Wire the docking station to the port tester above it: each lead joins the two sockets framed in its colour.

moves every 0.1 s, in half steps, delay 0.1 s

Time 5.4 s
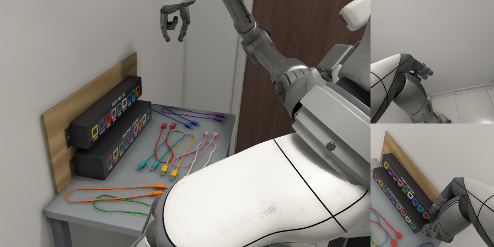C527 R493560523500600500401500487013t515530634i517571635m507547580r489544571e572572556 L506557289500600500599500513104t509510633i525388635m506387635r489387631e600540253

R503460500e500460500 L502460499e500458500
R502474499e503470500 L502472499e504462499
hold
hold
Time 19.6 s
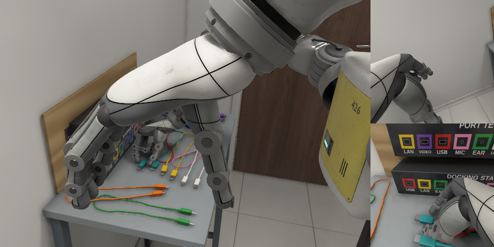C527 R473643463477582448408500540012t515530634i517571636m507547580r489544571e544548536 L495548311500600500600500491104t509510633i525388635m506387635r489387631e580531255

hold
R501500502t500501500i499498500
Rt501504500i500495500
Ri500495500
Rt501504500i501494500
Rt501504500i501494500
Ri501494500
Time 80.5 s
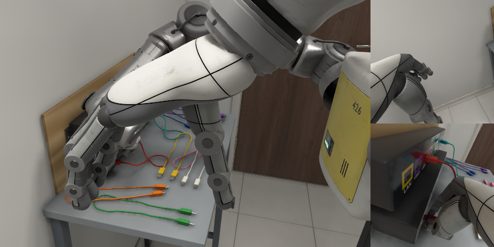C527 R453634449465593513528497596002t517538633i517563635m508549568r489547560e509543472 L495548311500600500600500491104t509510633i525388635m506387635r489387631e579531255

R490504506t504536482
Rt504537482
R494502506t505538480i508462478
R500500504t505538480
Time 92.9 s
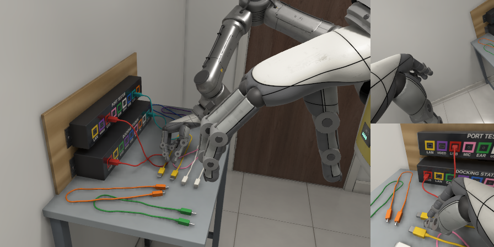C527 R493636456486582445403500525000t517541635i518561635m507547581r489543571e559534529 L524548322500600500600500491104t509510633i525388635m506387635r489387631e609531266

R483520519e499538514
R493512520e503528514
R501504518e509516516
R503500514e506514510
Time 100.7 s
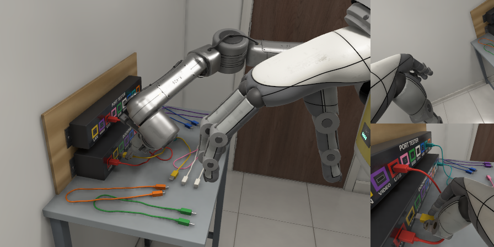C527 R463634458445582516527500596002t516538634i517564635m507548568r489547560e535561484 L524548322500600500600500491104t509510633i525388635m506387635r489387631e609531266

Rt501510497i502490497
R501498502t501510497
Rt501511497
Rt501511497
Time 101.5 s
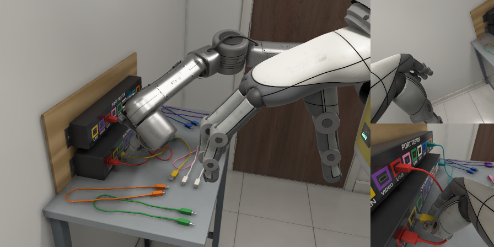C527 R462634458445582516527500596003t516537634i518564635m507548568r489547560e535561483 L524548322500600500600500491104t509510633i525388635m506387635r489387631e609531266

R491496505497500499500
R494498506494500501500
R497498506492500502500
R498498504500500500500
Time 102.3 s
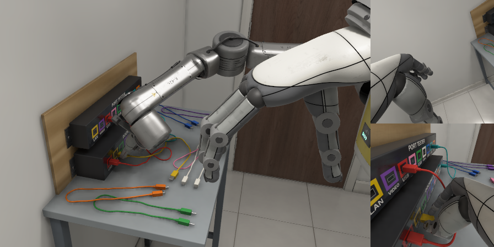C527 R460634458446582518527497596003t516537634i517565635m507548568r489547560e535562480 L524548322500600500600500491104t509510633i525388635m506387635r489387631e609531266

Rt502516494i503483493
Rt502519493i503480492
Rt502522492i503478491
R501498502t503524490i504476489
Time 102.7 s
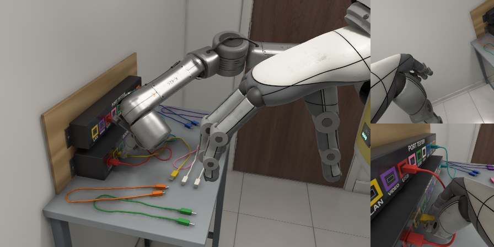C527 R460634458446582517527497596002t516538634i517564635m507548568r489547560e535562480 L524548322500600500600500491104t509510633i525388635m506387635r489387631e609531266

Rt502518493i503482493
Rt502518494
R500498504497500502500t502523491i504477490
R497498506488500502500t503527489i505473488
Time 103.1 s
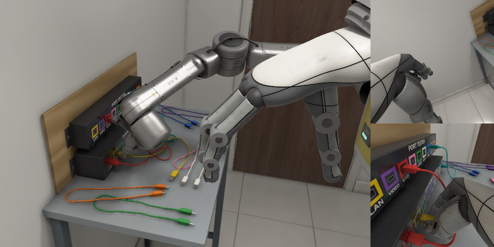C527 R460634458446582517527497596002t516538634i517564635m507548568r489547560e535562480 L524548322500600500600500491104t509510633i525388635m506387635r489387631e609531266

R493500508486500503500t504531486i506470485
R488502507497500502500t504535483i507466482
R487502505506500499500t505538480i508463479
R486500503t505538480
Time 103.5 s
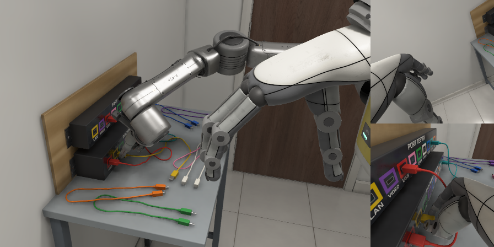C527 R459634459445583513527502596002t517538633i517563635m507548568r489547560e535562483 L524548322500600500600500491104t509510633i525388635m506387635r489387631e609531266

R486502503t505537480
R486504508t505537481
R485504511t505537480
R487502510t505537480
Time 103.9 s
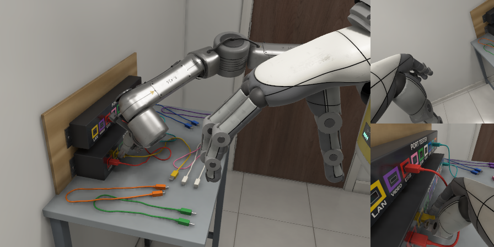C527 R458634459446583515527500596001t517539633i517564635m507548568r489547560e535563481 L524548322500600500600500491104t509510633i525388635m506387635r489387631e608531266

R491498508t505537480
R486498508t505537481
Rt505537481
R486500508t505537481
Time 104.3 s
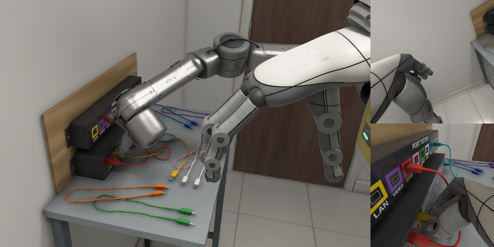C527 R457635459446583515527500596001t517539633i517564635m507548568r489547560e535563480 L524548322500600500600500491104t509510633i525388635m506387635r489387631e608531266

Rt505537480
Rt505537480
Rt505537480
R491498505t505537481
R504498502t505537481
R512498500t505537481
Rt505537480
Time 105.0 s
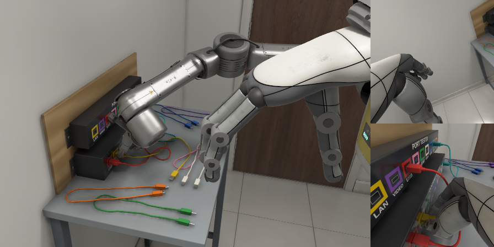C527 R457635459446583515527500596001t517539633i517564635m507548568r489547560e535563481 L524548322500600500600500491104t509510633i525388635m506387635r489387631e608531266

Rt504535482i507465481
Rt504535482
Rt505537480i508463479
R504498500t502522491i503478491
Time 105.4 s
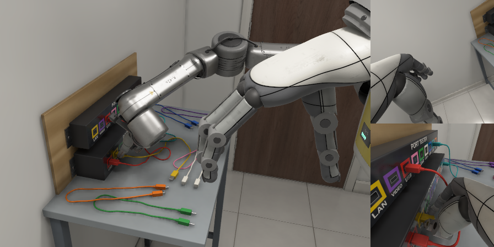C527 R458635459445582515527500596001t517539633i517564635m507548568r489547560e535562481 L524548322500600500600500491104t509510633i525388635m506387635r489387631e609531266

R501498502t500502499i500498499
R503494501t500499500i500501500
R511490499
R519482496t500500499i500500499
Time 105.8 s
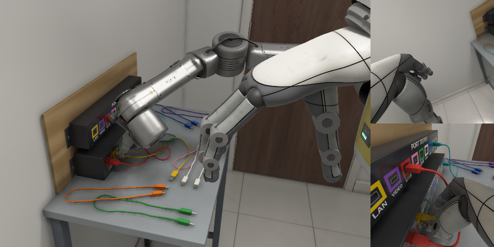C527 R457634459446583515527500596004t516537633i517566635m507548568r489547560e535562481 L524548322500600500600500491104t509510633i525388635m506387635r489387631e609531266

R525470495500502500500i500500499
R531456494500508500500t499497500i500503500m500500501
R537442493500516500500t499495501m500500502r500498505
R544432493500524500500m500499508e502460487
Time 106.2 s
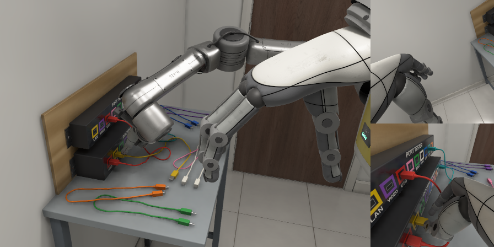C527 R462629458446583516529500596005t516537633i517567634m507548568r489547560e535558483 L524548322500600500600500491104t509510633i525388635m506387635r489387631e609531266

R550426495499532498500t499497501m500499505r500499506e503444473
R554430501499536498500m500497505r500499506e505436469
R559442515500540500500m500498504r500499505e509440479
R565462532500542500500i499501501r500499504e509448492
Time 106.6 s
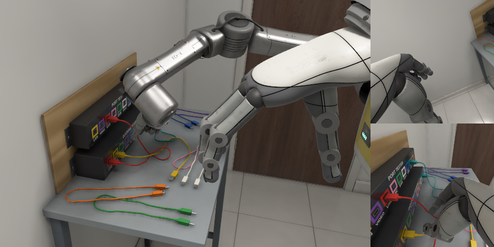C527 R471615457450583526547501588010t515532634i517569635m507547574r489545567e536546480 L524548322500600500600500491104t509510633i525388635m506387635r489387631e609531266

R567484549500542500500r500499502e511456507
R568500562499542498500m499501502e512462516
R568510567499540498500e512468521
R568516567499540498500e509484532
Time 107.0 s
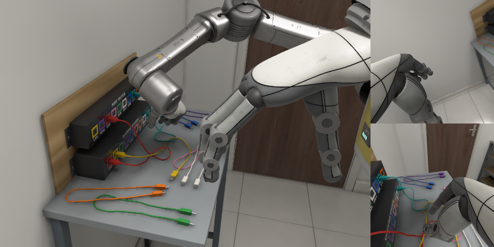C527 R485611466459582539570501571010t515532634i516570636m507545578r489543571e539536483 L524548322500600500600500491104t509510633i525388635m506387635r489387631e609531266

R570520566501542497500m500501501
R567526565501542497500m500501501
R566530566500542500500
R566534566500540500500m500501501
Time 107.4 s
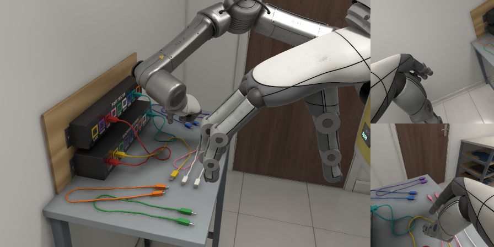C527 R499615479471582549587500549011t515532634i516570636m507546579r489543571e541534492 L524548322500600500600500491104t509510633i525388635m506387635r489387631e609531266

R565536564499540498500
R564538563499540498500
R562542559500540500500
R556546558500538500500
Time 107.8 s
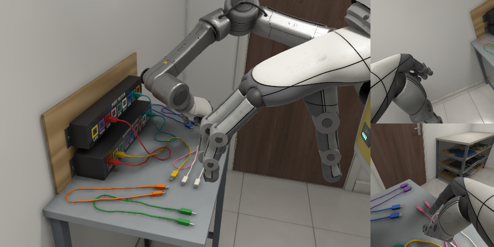C527 R512622492486582555597501523011t515532634i516570636m507547580r489543571e544538506 L524548322500600500600500491104t509510633i525388635m506387635r489387631e609531266

R545546555500534500500
R530544548499526498500
R512538537499516498500
R501528525500510500500
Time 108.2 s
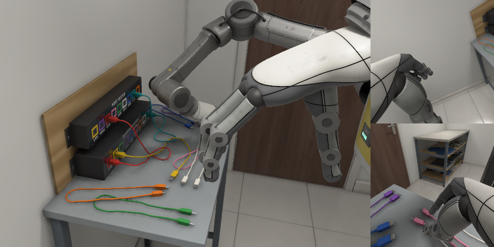C527 R522632503500582557600501500011t515532634i516570636m507547580r489543571e548545517 L524548322500600500600500491104t509510633i525388635m506387635r489387631e609531266

R496518516
R496510509
hold
hold
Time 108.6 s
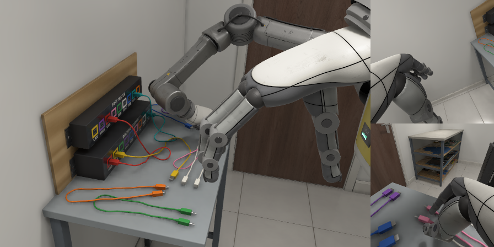C527 R522636507503582557600500495011t515532634i516570636m507547580r489543571e548548518 L524548322500600500600500491104t509510633i525388635m506387635r489387631e609531266

hold
R505504504500502500500
R509510508500506500500
R514516513500510500500e500512504
R515520514500510500500e501514506
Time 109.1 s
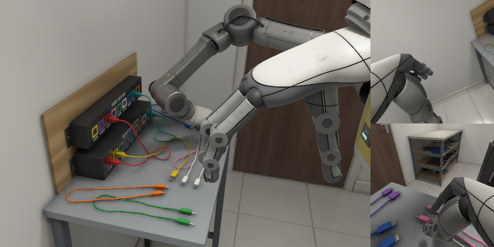C527 R522637508504582557600500493011t515532634i516570636m507547580r489543571e548549518 L524548322500600500600500491104t509510633i525388635m506387635r489387631e609531266

R511522515500508500500e500516504
R507522512
R504516507
R503510505
